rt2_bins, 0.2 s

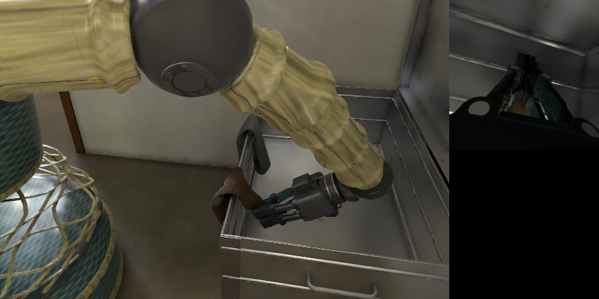R 657 93 311, -82 0 -57, -1 -100 0, 9. Camera 677 -470 858, -16 81 -56, 98 19 -1

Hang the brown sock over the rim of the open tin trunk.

0 128 128 128 128 128 128 145
